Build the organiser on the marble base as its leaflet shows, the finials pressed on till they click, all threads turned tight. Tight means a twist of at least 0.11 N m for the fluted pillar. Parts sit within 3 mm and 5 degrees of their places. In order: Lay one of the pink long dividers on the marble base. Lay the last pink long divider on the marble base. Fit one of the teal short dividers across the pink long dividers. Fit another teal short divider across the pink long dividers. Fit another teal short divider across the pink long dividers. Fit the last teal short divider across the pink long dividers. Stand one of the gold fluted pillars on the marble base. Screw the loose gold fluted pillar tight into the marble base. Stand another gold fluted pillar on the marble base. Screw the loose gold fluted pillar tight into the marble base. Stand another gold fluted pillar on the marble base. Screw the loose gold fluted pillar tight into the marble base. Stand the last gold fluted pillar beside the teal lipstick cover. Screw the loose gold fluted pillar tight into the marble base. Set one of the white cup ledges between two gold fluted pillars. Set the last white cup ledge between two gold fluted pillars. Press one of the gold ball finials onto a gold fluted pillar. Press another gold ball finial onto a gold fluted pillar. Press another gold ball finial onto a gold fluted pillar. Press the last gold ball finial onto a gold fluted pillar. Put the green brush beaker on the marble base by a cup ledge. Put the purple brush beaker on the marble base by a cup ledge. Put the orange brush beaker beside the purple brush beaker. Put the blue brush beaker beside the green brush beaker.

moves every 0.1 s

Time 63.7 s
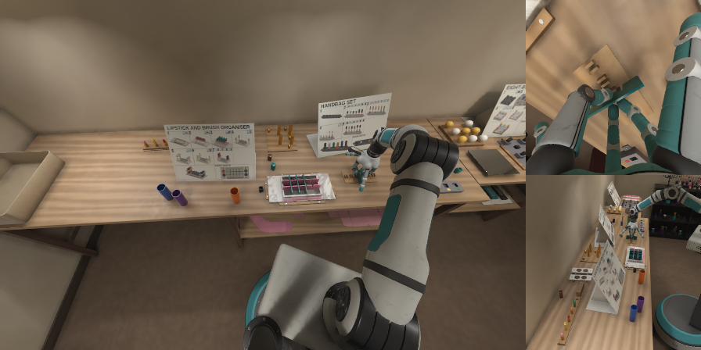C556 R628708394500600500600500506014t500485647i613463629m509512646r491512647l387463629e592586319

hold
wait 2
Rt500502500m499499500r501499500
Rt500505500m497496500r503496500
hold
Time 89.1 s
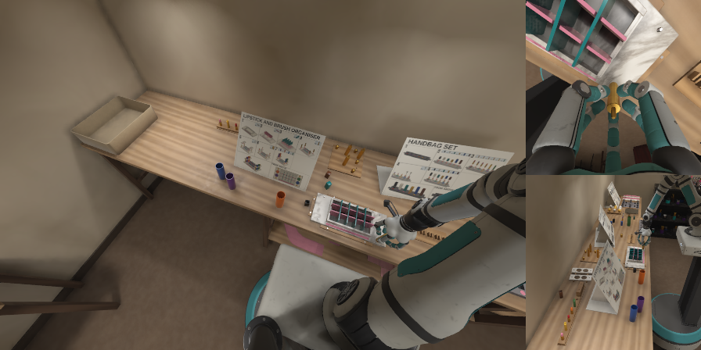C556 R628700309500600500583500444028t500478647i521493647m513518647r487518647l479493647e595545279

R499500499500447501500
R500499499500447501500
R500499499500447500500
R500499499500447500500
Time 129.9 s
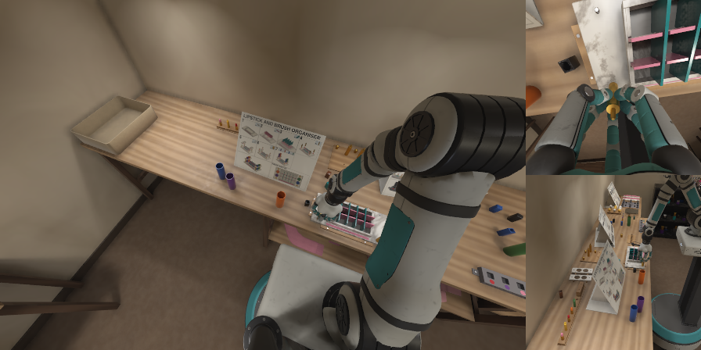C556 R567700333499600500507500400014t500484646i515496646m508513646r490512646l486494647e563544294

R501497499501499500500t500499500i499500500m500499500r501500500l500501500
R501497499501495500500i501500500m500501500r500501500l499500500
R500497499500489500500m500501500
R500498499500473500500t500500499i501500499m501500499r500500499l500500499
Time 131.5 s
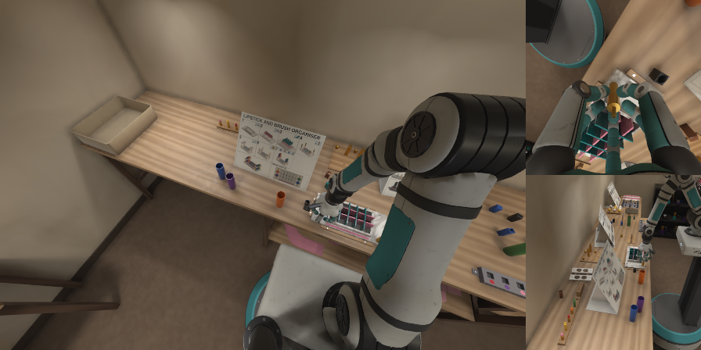C556 R567700333499600500555501583028t500478647i520494646m513518647r487518647l479493646e563543294

R501499499501447500500
R501499499501447500500
R501500498500447500500
R500500499500447500500
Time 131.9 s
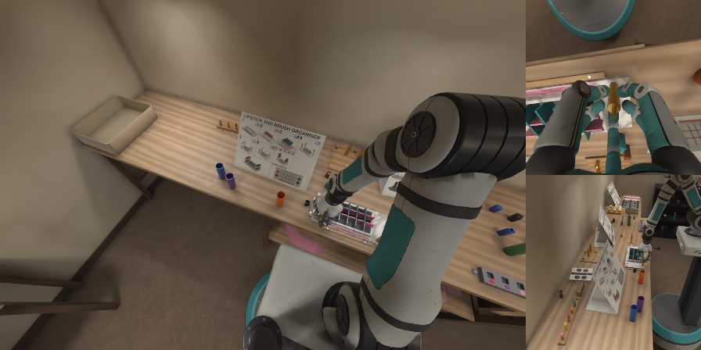C556 R568700333500600500479500598028t500478647i520494646m513518647r487518647l479493646e563543294

R500499499500447500500
R500499499501447500500
R501499499501447500500
R501499499500447500500
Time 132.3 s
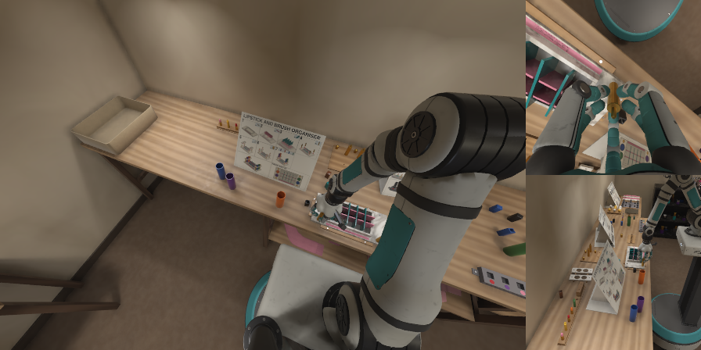C556 R568700333500600500416500554028t500478647i520494646m513518647r487518647l479493646e563543294

R501499499500447500500
R500499499500447500500
R500499498500451500500
R500499498501469500500
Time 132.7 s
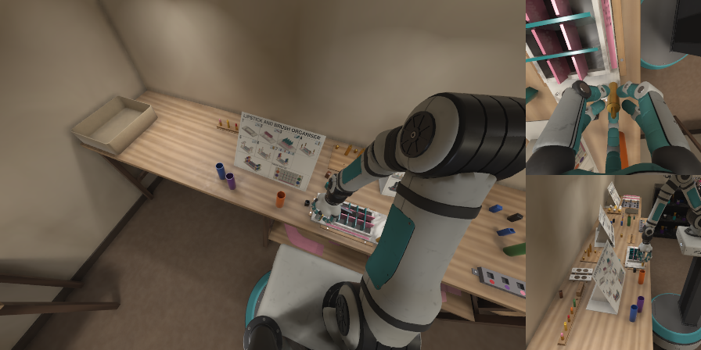C556 R567700333500600500401500483028t500478647i520494646m513518647r487518647l479493646e563543294

hold
R501499499500498500500
hold
hold
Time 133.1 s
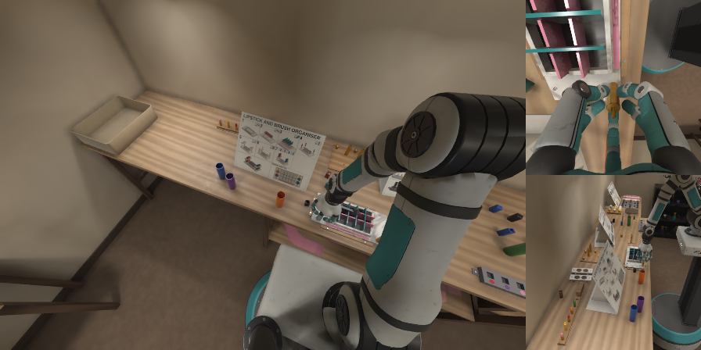C556 R567700333500600500402500479028t500478647i520494646m513518647r487518647l479493646e563543293

hold
hold
R500500499
hold
R500500499
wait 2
R501500498t500502500i499500500m499498500r501498500l501500500
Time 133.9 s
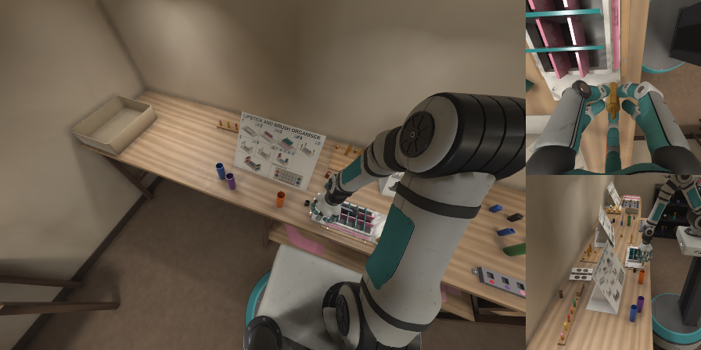C556 R567700333500600500402500479028t500478647i520494646m513518647r487518647l479493646e563543294

R501500498500501500500t500506500i496501500m497496500r503496500l504501500
Rm497495500r503495500
R500500499500502500500t500506500i496501501m497495500r503495500l504502501
R500500499500505500500t500506499i495501500m497495499r503495499l504502500
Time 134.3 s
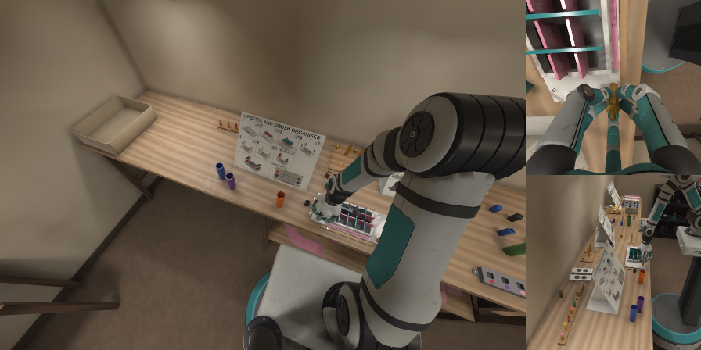C556 R567701333500600500402500481018t500483647i517495647m510514647r490514647l483494647e563544294

R501499499500511500500t500501500i495502500m497495500r500499500l505502500
R501499499500527500500t500500499i494502499m499499499r500500499l501500499
R500500499500543500500t500506497i494502497m495495496r505493496l506502497
R500500499500551500500t500511495i489504493m492490492r508488492l512503493
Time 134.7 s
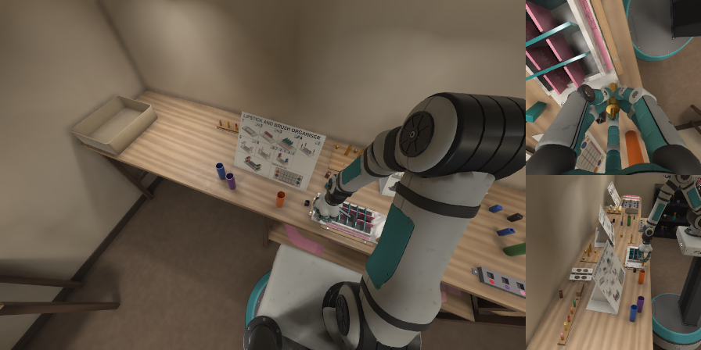C556 R567700333500600500402500519016t500484647i514495648m510513647r490514647l484495647e563544294

R501499499500553500500t500514493i485505490m490486490r511484490l517505490
R501499499500553500500
R501499499500553500500l515504491
R501499499500553500500t500512494m489487491
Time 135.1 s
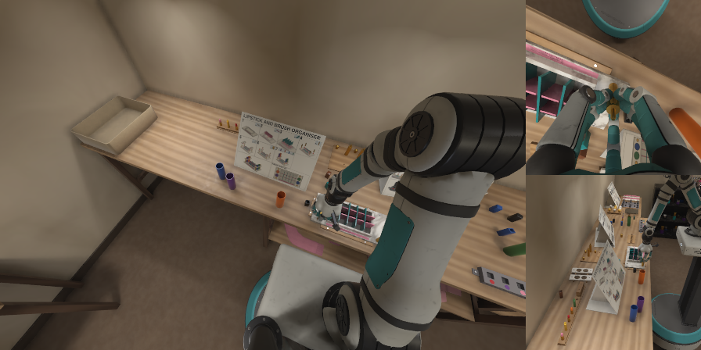C556 R567701333500600500445500583014t500485647i514495647m510512647r491513647l485496646e563544294

R501499499500553500500r509485490
R501499499500553500500
R501499499500553500500
R501499499500553500500
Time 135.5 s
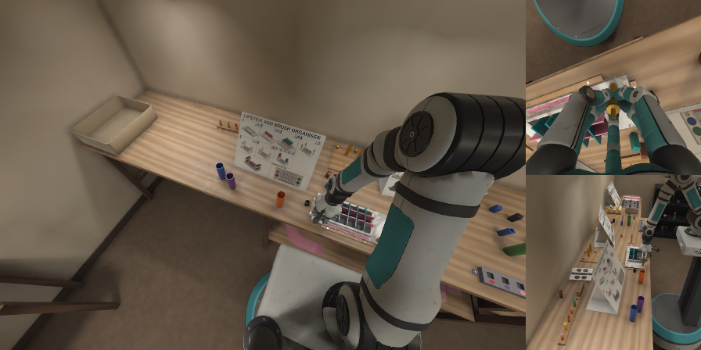C556 R567701333500600500521500598014t500485647i514495647m510512647r491513647l485496646e563544294

R501499499500553500500
R501499498500553500500
R501499498500553500500
R501498498500553500500
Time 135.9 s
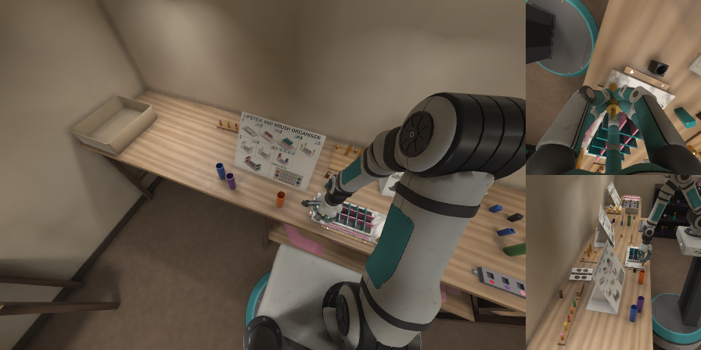C556 R567701333500600500584500554014t500485647i514495647m509512647r491513647l485495646e563544294

R501498498500553500500
R501499498500553500500t500512493i486506490m488488490
R501499498499553500500
R501498498499553500500
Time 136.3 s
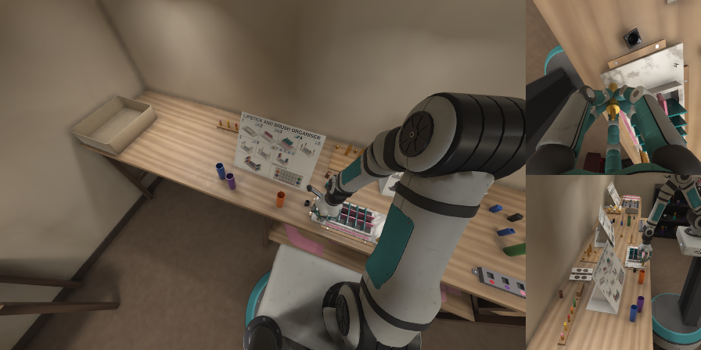C556 R567701333500600500597500478014t500485647i514495646m509512647r491513647l485495646e563544294

R501498498500553500500
R501498498500553500500
R500498498500553500500
R500498498500553500500
